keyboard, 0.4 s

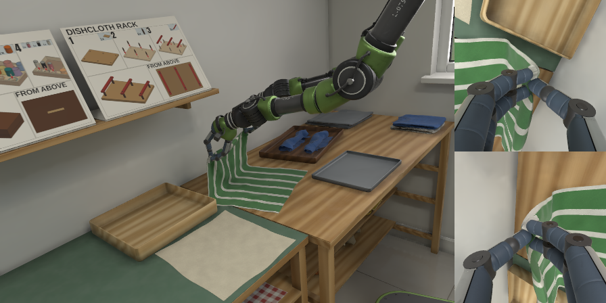R 30 446 1443, -43 87 26, 75 50 -43, 0, tips 0 -7 145, 12 4 146, -12 4 146. L -105 447 1177, -46 86 19, -80 -50 34, 0, tips 0 7 145, 12 -6 146, -12 -5 147. Base. Camera 635, -4 35 94, 99 12 0

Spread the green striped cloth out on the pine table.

R> d35 f3 s18 k3 q1 l5 L> d38 f3 s19 k2 e1 l5
